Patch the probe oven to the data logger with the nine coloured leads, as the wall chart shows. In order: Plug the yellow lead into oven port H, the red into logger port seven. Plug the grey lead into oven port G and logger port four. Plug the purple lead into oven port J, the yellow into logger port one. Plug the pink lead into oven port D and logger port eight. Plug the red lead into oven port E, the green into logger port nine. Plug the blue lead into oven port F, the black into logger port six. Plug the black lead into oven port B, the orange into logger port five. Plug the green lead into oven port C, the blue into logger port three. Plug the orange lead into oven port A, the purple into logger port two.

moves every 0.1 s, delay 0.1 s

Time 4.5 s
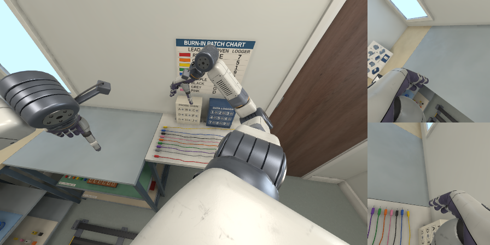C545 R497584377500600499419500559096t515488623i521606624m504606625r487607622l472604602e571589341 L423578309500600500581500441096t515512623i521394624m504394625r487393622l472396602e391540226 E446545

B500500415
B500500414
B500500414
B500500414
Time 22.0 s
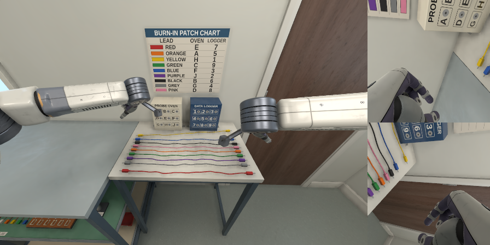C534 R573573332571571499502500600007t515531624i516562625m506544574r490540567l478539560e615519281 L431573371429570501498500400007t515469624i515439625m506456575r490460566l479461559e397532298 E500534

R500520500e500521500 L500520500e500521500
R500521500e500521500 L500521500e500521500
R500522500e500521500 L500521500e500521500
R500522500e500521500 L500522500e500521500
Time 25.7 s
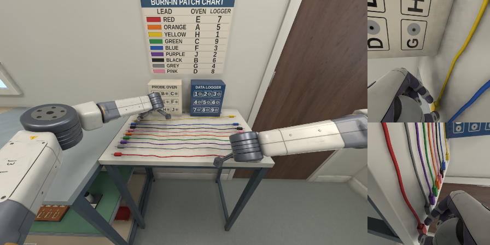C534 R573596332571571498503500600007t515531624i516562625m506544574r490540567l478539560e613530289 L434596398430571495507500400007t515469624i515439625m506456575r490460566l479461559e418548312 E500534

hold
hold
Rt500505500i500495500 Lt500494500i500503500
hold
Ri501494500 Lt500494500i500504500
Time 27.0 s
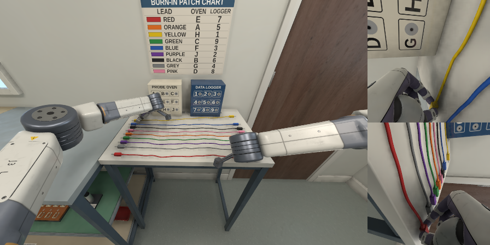C534 R573596332571571498503500600001t515535624i516557625m506544570r490540562l479539555e613530289 L434596397430571495507500400000t515463624i517442625m506456570r490460562l479460555e418548312 E500534

R499470499500489500500m500500497r500500497l500501498 L500479492500512500500m500500497r500500497l500500498e478483489
R496467503501483500500e515488475 L500477487500518500500
R490469511500480500500m500500497r500501498l500501498 L499476482500520500500m500500497r500499497l500499498
R484477521500480500500 L501478480500521500500
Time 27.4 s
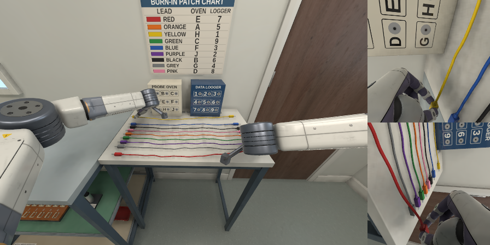C534 R572584333570571510487499599001t515535624i516558625m506544567r491540559l479540553e617526282 L434588394429570507490500400000t515463624i517442625m506456567r491460559l479460553e410542308 E500534

R479488528500481500500t502508498i501492498m500501497l500501499 L504481479500521500500m500500497
R478497531500481500500t502510497i502490497r499501499l500501499 L511486481499520500500m500499498r499499499l500499499
R477500532500480500500t502511497i502489496 L519489484499520500500
R477501531500480500500t502513496i502487495m500500499r499501499e496502506 L525494488500520499500
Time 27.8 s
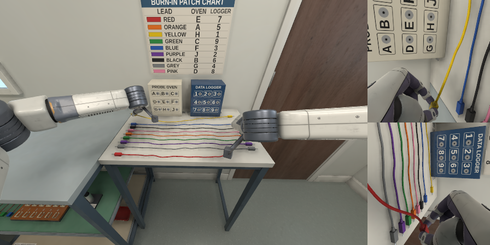C534 R564580345565571527461500592001t515535624i516557626m506545564r490541557l478541552e618525280 L437581387434570527462500407000t515463624i517442625m506455563r490458557l478459551e397539300 E500534

R477501532500480500500t502515495i502486494r500501499e495501506 L527497492500520499500m500500499r500499499
R476501532501480500500t502517494i502485494e496503507 L527500494500520500500
R477501532501480501500r500502499e495505508 L527501495500521500500
R477501532500480501500 L528501496500521500500
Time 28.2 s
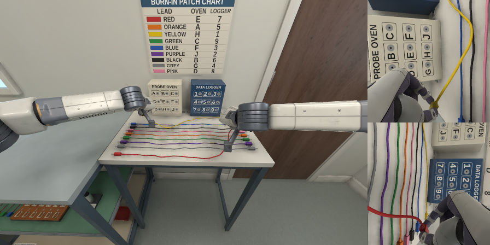C534 R554580358556570544437500578001t515535624i516557625m506545563r490542556l478542551e616526283 L448580384444570544438500422000t515463624i517442625m506455562r490458556l478459551e393539297 E500534

R478501532500480501500 L527501497500520500500
R477502532500480501500 L526502499500520500500
R477502533500480501500 L526504501499521499500e500501500
R476503532500480500500 L526505504499521499500e503500502
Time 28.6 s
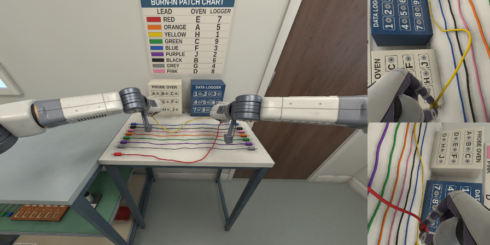C534 R544580372541571557419500558000t515535624i516557625m506545563r490543556l478542551e613528287 L460580384459570558418500442000t515463624i517442625m506455562r490458556l478459551e392540296 E500534

R475504529500481500500 L524505508500520499500
R472507526500481501500 L522507512500520500500
R470510524500480501500 L520508516500521500500t503484495r500499500
R472511524500480500500 L517509518500521500500
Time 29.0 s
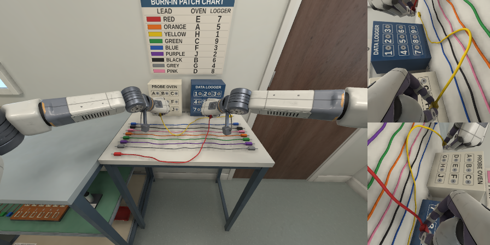C534 R533581384525571566406500535000t515535624i516557625m506545563r490543556l478542551e607529293 L470582388477571567405500468000t515463624i517442625m506455562r490458556l478459551e394540298 E500534

R476510524500480500500 L512507520500520500500
R482508524500481500500 L507505520500520500500
R490507524501481500500 L503504519501521500500
R496506521501484501500 L502504515501517499500
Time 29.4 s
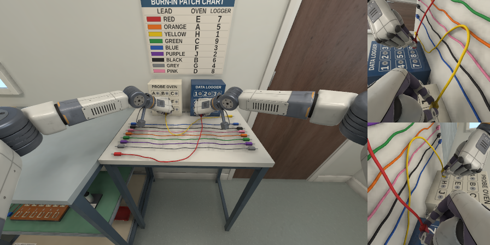C534 R523585393507571570400501509000t515535624i516557625m506545563r490543556l478542551e600533300 L475585396496571570400500495000t515463624i517442625m506455562r490457556l478459551e398545302 E500534

R499504516 L502504511
R499502509500497500500 L502501506500503500500
R499500504t503514495i502488495 L501499502
Rt502509497i501493497
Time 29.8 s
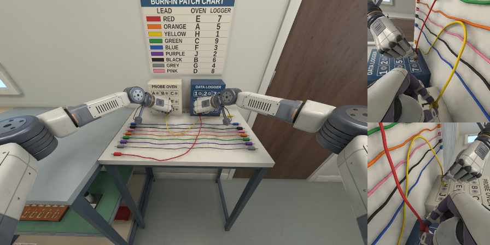C534 R522587399498571570400500497000t515535624i516557625m506545563r490543556l478542551e598545305 L476586400505571570400500507000t515463624i517442625m506455562r490457556l478459551e401552305 E500534

Rt502507498i501494498
hold
hold
R501499503m500500501 L497500502
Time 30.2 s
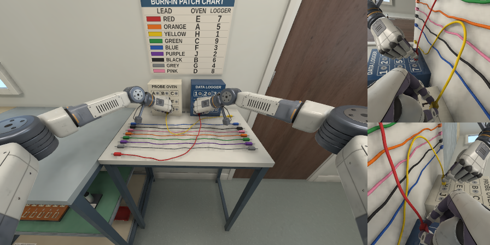C534 R522587399498571570400500497001t516536624i516558625m506545563r490543556l478542551e597545305 L476586400505571571400500507000t515463624i517442625m506455562r490457556l478459551e401552305 E500534

R503498507 L496501504t504484494
R502499509e495501503 L497501505
R501499507e495500503 L499501505
R500500505e496500502 L500500504
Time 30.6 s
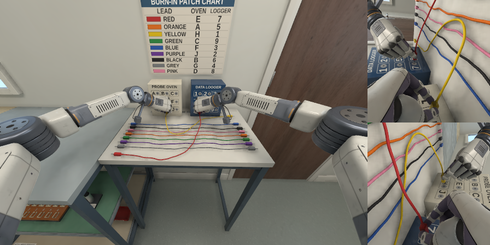C534 R523587402498571570400500497001t516536624i516558625m506545564r490543556l478542551e596546306 L475586401505571571400500507000t516463624i517442625m506455562r490457556l478459551e402553305 E500534

R500499504 L500500503
R500500504 L501500504
R500500503 L500500504
hold
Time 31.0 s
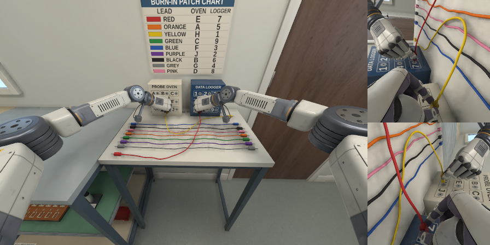C534 R523586403498571570400500497001t516536624i516558625m506545564r490543556l478542551e595546307 L475586403505571570400500507000t517463624i517442625m506455562r490457556l478459551e403553306 E500534

R500500502
Rt500508497i502491497
Rt499507498i501492498
Rt499509498i501490497m500500499
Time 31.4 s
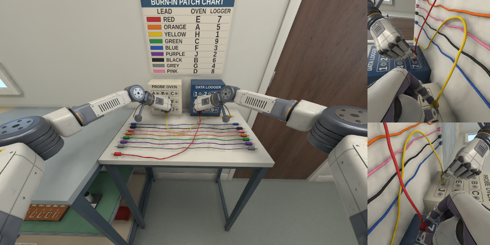C534 R523586404498571570400500497001t516536624i516558625m506545564r490543556l478542551e595546307 L475586403505571571400500507000t517463624i517442625m506455562r490457556l478459551e403554307 E500534

R501501502t501516494i503482493m500500501r500499501 Lt502475489i504525488m500500501
R502502503501499500500t502527488i505473487l500500501 L499501503500501500500t504465481i506534480
R502503504500498500500t504534483i507466481m500500501 L499501504i507535480
R502503505500498500500t504534482i506464479m500500499r500501500 L499502505500502500500t505465481
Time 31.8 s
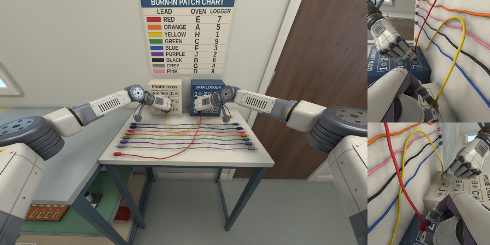C534 R523586404498570571400500496000t516537624i517557625m506545564r490542557l478542552e595547307 L475586404506571570400500508000t516462624i516442625m506455563r490457556l478459551e403554307 E500534

R502502506500498500500r500501499l501500499 L499502506500502500500
R503503508500498500500 L498503507500503500500
R503503509500497500500m500500499 L498503509501503500500
R504503510500497500500 L497503509501503500500
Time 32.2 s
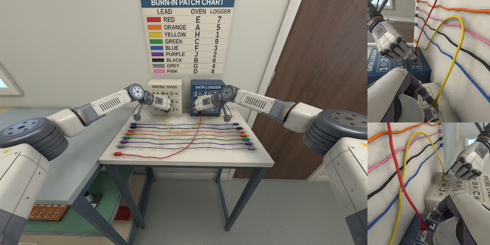C534 R523587405495571570400500493000t516538623i516558625m507545563r490543556l478542551e594549308 L475586405508571570401500511000t517462624i516442625m506455563r490457556l478459551e405555308 E500534

R505504512500497500500 L496504512500503500500
R506504514500497500500 L495505514500503500500
R507505516500498500500 L495505515500502500500t501466482m500500499
R506506517500498500500t501531483 L495506516500501501500
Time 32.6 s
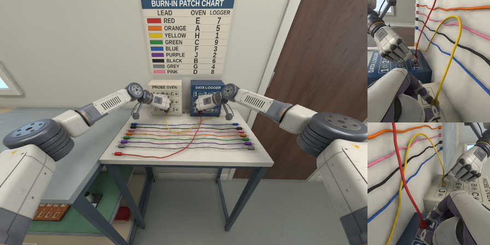C534 R524586408491571570401500487000t519540622i516559626m507545563r490543556l479542551e592552310 L475586407512570570401501517000t521461623i516441625m506455563r490457556l478459551e407557310 E500534

R506506515t499529485i508462478 L495506516500501501500t499466481
hold
Rt498527486 L496511507t500483490i506527485m500500501
Lt499488494i505523489
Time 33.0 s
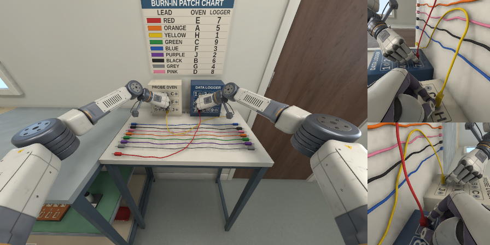C534 R524586410489571570401500485000t519542622i515561626m507545563r490543556l479542551e589554311 L474584410514570570402501519000t520449619i516445624m507455562r490457556l478459551e410558311 E500534

L497511506499499501500t495507503i500503499m500501511r500503509l501502508
L497511505m500501509r500503508l501502507
R504504507t498526487i509460477 L498510504t495506503i500503499m500500509r500502508l500502506
R502502502 L500505500t497502501i501506498m500500502r500500502l500500501
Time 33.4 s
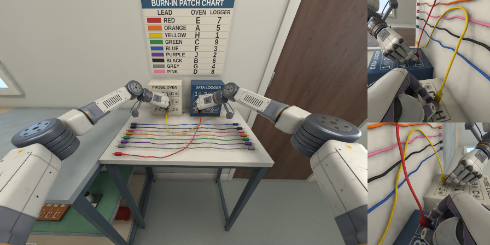C534 R524586410489571570401500485000t519542622i515561626m507545563r490543556l479542551e590554311 L474585410514570570402501518000t518454622i516442625m507456571r490460564l479461558e410558311 E500534

R501501498 L501500497m500500499r500500499
R501501498t498526486i509459476 L501500497l500499499e495494497
R501501498t498527486i509459475 L501500497e497496498
Lt500497499i501506498m500500499r500499499l500500499e498497498
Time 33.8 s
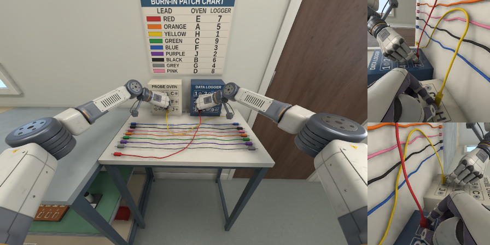C534 R524586408490571570401500486000t518541622i515560626m507545563r490543556l479542551e591553309 L474584408513570570402500518000t516456623i516444624m507456572r490460564l479460558e409556309 E500534

Lt500496499i501506498m500500499r500499499
Lt499501501i500502500m500500497r500500497l501500498
R500500500500500500500 L500500500i500501500m500500497r500500497l501499498
Lt499501500l500499498
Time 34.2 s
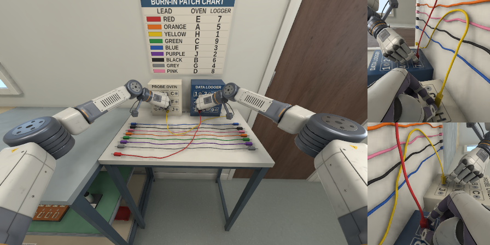C534 R524586408490571570401500486000t517541622i515560626m507545563r490543556l479542551e591553309 L474584407513570570402500518000t516457623i516444625m507456569r490459562l479460556e408555309 E500534

Lt499499500i500502500
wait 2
Rt498524488i508462478 Lt500498499i501503499
Rt498511496i503481493 Lt500500499i500501499m500500501r500500501l501501501
Rt500499500i500501500 Lt500506501i500497500m500500502r500500502l501501502
Rt500498500i500503500 Lt499511501i499493500m499499504l501502503
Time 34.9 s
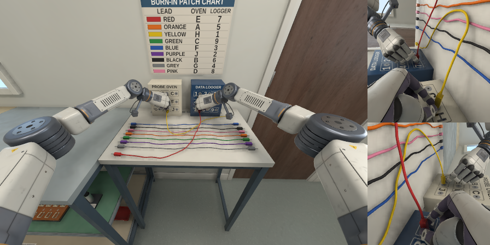C534 R524586408490571570401500486000t517540623i515560626m507545563r490543556l479542551e591553309 L474584407513570570402500518000t516457623i516445625m507456568r490459560l479460555e408555309 E500534

Rt500496500i500504500 Lt499511501i499492501r500500502l500501503
Lt500507500i499493500m500500502r500500502
Li499497500m500500501
Rt499497501i499500500m500500502r500499502l500498502 Li500499500m500501501r500500502l500500501
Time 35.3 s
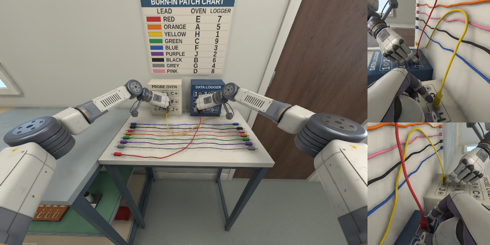C534 R524586408490571570401500486004t517536623i515565626m507545563r490543556l479542551e591553309 L474584407513571570402500518008t515469624i515437625m506455572r490459563l479461558e408555309 E500534

Rt499496501i500499499m500499507r500500504l500498505
R499500496500501500500t498496501m500500506r500499504l500499504 L501501497500498500500m500501501r500500502
R499500492500503500500m500500503r500497504l500500503 L502504492500496500500
R498500488500505500500m500500502r500498504 L503505488500495500500
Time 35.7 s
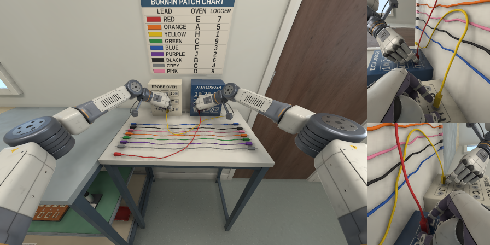C534 R524587407491571570401500487007t516533624i515564625m507544568r490542560l478540555e592553309 L474584407512571570401500517008t515469624i516436625m506456574r491459565l479461559e408555309 E500534

R497500487500505500500i500499500m500500502r500499505l500500502 L504505486500495500500
R497501487500505500500t500499500 L503506487500495500500
R498501487500505500500m500500502l500500502 L503507488500495500500
R499500490m499500502 L502505491
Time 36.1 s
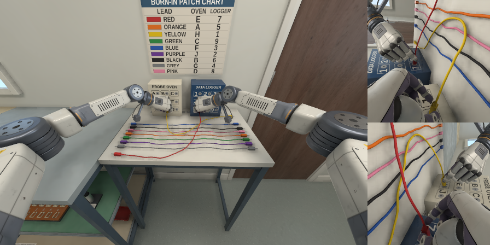C534 R523587403495571571400500494008t515531624i515564625m507544570r490540565l478540557e596549306 L475586402507570571400500510008t515470624i516436625m506456574r491459566l479461559e403554306 E500534

Rm499500502l501500501
Rm500500502l501500501
Rm500500502
Rl500499501
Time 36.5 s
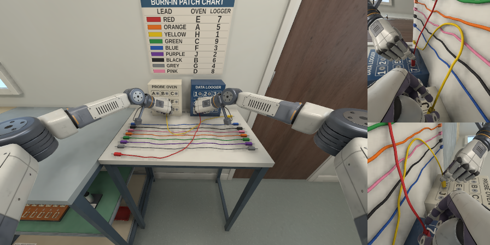C534 R523587400497570571400500496008t515530624i516563625m506544572r490540566l479540559e598547305 L476588400505570571400500507008t515470624i516436625m506456574r491459566l479461559e401553305 E500534

Rt500504500i500496500m500500501 Lt500496500i500504500
hold
Ri500495500 Lt500496500i500505500
Rt500503500i501496500 Lt500496500i501505500
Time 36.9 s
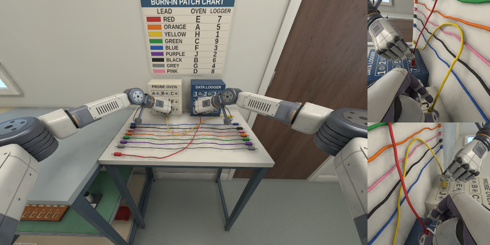C534 R523587400497571571400500496004t515533624i516561625m506544574r490540566l478539560e598547305 L476588400505570571400500507004t515467624i516439625m506456574r491459566l479461559e401553305 E500534

Rt500503500 Lt500496499i501505499
R500500500500501500500t500503499i501496499 Lt499500500i500501500
Rt500499500i500499500 Lt500495498i500506498
Rt500504499i500495499 Lt501488496i502513495m500500497r500500497l501499498
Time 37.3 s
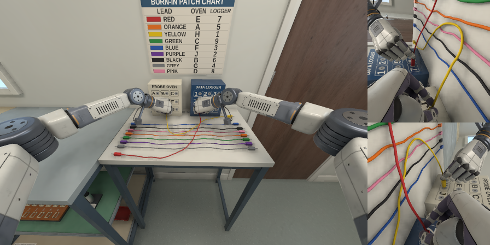C534 R523587400498571571400500497000t515537624i517556625m506544574r490540566l478539560e598547305 L476588400505570571400500507000t515463624i516444625m506456574r491459566l479461559e401553305 E500534

Rt501511497i502488496m500500497r500500497l501501498 Lt502484494i503516493
R500500500t502518493i503482492 Lt501490497i502509497m500500497l501500497
Rt501511496i502488495m500500497r500500497l501501497 Lt500496499i500504499m500500497r499500497l500500498
Rt500503500i500497499m500500497r500500497 Lm500500497l500500498
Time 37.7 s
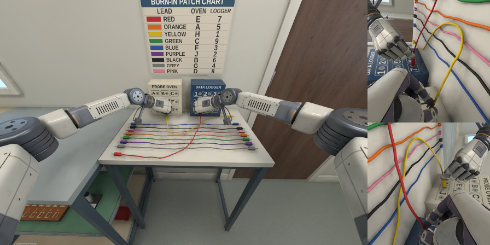C534 R523587400498571571400500497000t515539623i516554625m506544572r490540564l479540558e598547305 L476588400505570571400500507000t515462623i517446624m506456571r491459563l479461557e401553305 E500534

Rt500501500i500498499m500500497r500500497l500500498 Lt500495499m500500497r500500497l500499498
R500500502500499500500m500500497l500500498 L499500502i501505498r500499498
R501500503t500502499i501496499r500501498 L499500504m500500498l500499499
R501501505500499500500 L499500506500501500500r500499499l500499499
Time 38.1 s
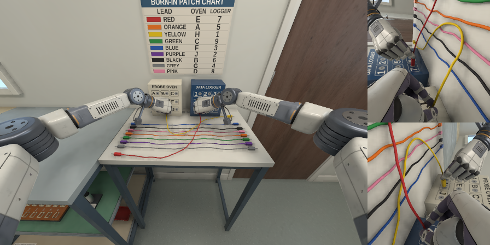C534 R523587401497571571400500496000t515539624i516555625m506544568r490540560l479540555e598547305 L476588400505571571400500507000t515462624i516446625m506456567r490459560l479460554e401553305 E500534

R502501507500499500500r500501500 L499500508t500494498i501506498m500499498r500499498l500499498
R502502508500498500500 L499500510500501500500m500499498
R502502510t499503500i500496499 L499501511500501500500r500499498
R503503511500499500500t499504499i500495498 L498502513500502500500i501507498m500500499
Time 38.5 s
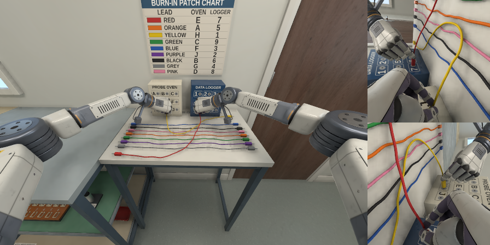C534 R523586402496571571400500494000t517538623i517555625m506544567r491541560l479540554e597549307 L476587402506571570400500509000t517461624i517445625m506455565r490458558l478459552e402554307 E500534

R503504510500499500500m500500499r499501499l500501499 L498503512m500500499l500500499
R503503511500499500500t499503499i501495498 L497502514501501500500
R503504512500499500500i501495499 L498503515
Rt498504499i501494498 L498504512
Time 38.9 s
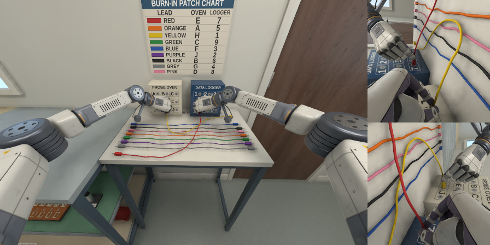C534 R523586404494571570400500492000t518539624i516555625m506544567r490542559l478541554e595551308 L476587404508571570401500512000t519461623i517445625m506455564r490457557l478459551e404556308 E500534

Rt498505499i501493498 L498504511501500500500
Rt498504499i501494498 L498504511
Rt497503499
Rt497501500i500496499
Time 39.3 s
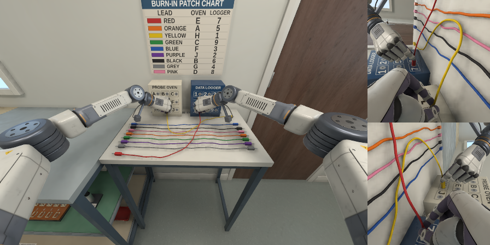C534 R523586404494571570400500491000t518539624i517556626m506544566r490542559l478541554e595551309 L476587405509571570401500513000t519461623i517445625m506455564r490457557l478459551e405556309 E500534

R502503506m500500501r500500501l501499501 L499503507
R501501501t497500500i500497499m500500502r500499502e504493496 L500501501t497496499i500507498e494494498
R500500499i500497499l500499502 L500501500l501500501
Rm500500502r500499502 L500500500i500506498
Rt498500500m500500502r500500502l500500502 Lt498497499i501505498m500500501r500500501
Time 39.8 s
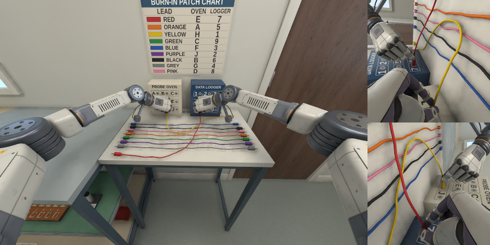C534 R523586402494571570400500492000t517538624i517556626m506544568r490541561l479540555e596549306 L476587403508570570401500512000t518461624i516445626m506455564r490457557l478459552e403554307 E500534

Ri500498500m500500503r500500502 Lt498498500i501504499m500501502l500500501
Rr500500502 Li501503499m500501503r500501502l500501502
Rl501499501 Lt498499500i500503499m500500502
Rt499498500i500501499m500500501r500500501 Lt498501499i500500499m500501503r500500502
Rt498495500i499504499m500500502r500500502l500500502 Lt498505500i499496500m500500505r499500504l500500503
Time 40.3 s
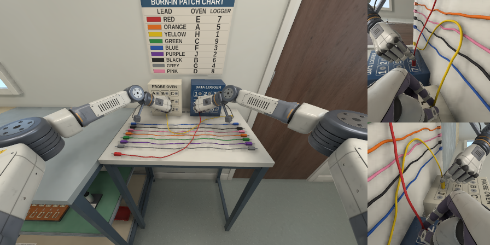C534 R523586402494571570400500492000t516538624i516556626m506544571r490541564l479539557e596549306 L476587403508570571401500512000t517462624i516444626m506456567r490458559l478460554e403554307 E500534

Rt498494500i499506499m500500503l500500502 Lt498507500i499494500m500499504l500501504
Rt499495500i499506500m500500502r500500502 Li499494500m500499504r500500503l500500503
Lt499504500i500497500r500500502l500500502
R500499498i500501500 L500499498t500501500i500499500
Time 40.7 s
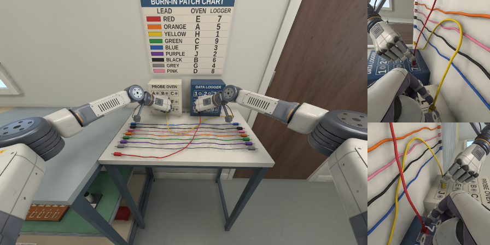C534 R523586402494571570400500492006t515532624i515562625m506544574r490540566l478539560e596549306 L476587403508570571401500512007t515468624i515438625m507455572r490458563l478460558e403554306 E500534

R501494493 L499494493m500501501r500501501
R503487487500502500500 L497488488500497500500r500501501l501500501
R504481481500509499500 L496482483500490500500
R506480476500516499500 L494481478500484500500r500501501l501501501
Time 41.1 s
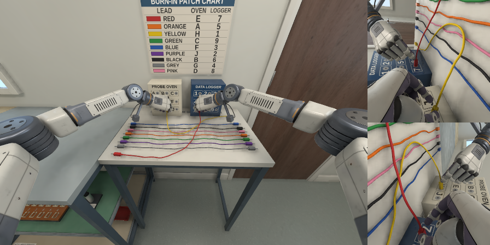C535 R524583399496571571400500494007t515531624i516562625m506544574r490540566l479539560e598547304 L475584399506570571400500509007t515469624i516438625m507456574r490459565l478460559e401553305 E500534

R510482473500519500500e511448477 L491482474500481500500
R516487471500520501500e510450474 L486486472500480500500
R520493471499520500500 L483491472499480499500
R522498471499520500500 L481496473499480499500
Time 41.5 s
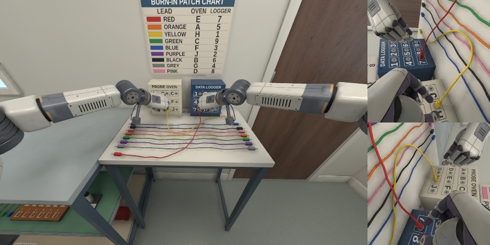C534 R530576389515570570402500520007t515531624i516562625m506544574r490540566l479539560e603528296 L470577389488570570401500483007t515469624i516438625m507456574r490460566l479461560e394539298 E500534

R523500473499521500500 L480499474499480500500e486486483
R524500473500521501500 L480500473500480500500
R524499474500521500500 L480499473500480500500
R524500474500520500500 L480500474500479500500
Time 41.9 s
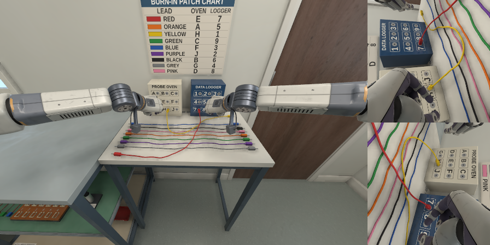C534 R540576377533571563412500547007t515531624i516562625m506544574r490540566l479539560e608522288 L461577378470570564410500457007t515469624i516438625m507456574r490460566l479461560e388533291 E500534

R523500474500520500500 L479500475500479500500
R524501474500521500500e507494489 L479500474500479500500
R524500474500521500500 L479500474499480500500
R524500473499521499500 L479501473499480500500
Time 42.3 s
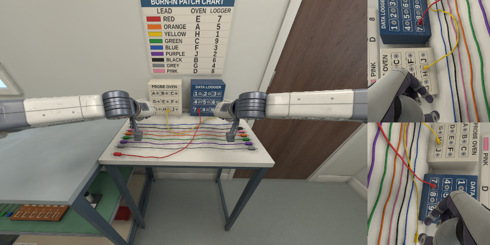C534 R550576366549571551428499569007t515531624i516562625m506544574r490540566l479539560e613522284 L452576367453570554425501434007t515469624i516438625m507456574r490460566l479461560e384533287 E500534

R524501474499520499500 L478501474499480500500
R525502474499520499500 L479502474499480500500e500493496
R525505474499521500500 L479504475499479501500
R524507476499521500500 L480508476499479501500
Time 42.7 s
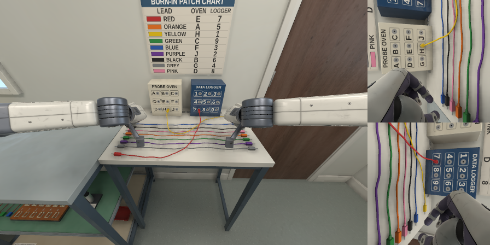C534 R561577355561571536450499586007t515531624i516562625m506544574r490540566l479539560e615520280 L443577356441571539446501416007t515469624i516438625m507456574r490460566l479461560e382532284 E500534

R521513479499521500500e495497503 L482513479499479501500
R517517483499521499500e491497509 L485517483499480500500
R513518487499520499500e487498514 L489518488499480500500
R510517491499520499500 L492517491499480500500
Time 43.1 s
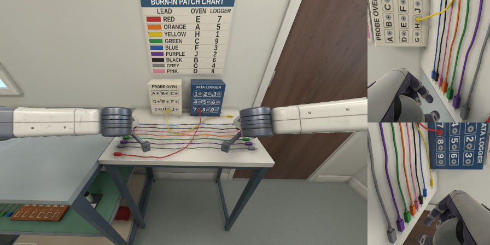C534 R569582346568571517476500597007t515531624i516562625m506544574r490540566l479539560e614519281 L436582348433571521471501404007t515469624i516438625m507456574r490460566l479461560e384531286 E500534

R508513494500521500500 L495514495499480501500
R505510496500518500500 L496509497499482501500
R502505499500511500500 L498505498500489500500
L500501499500496500500
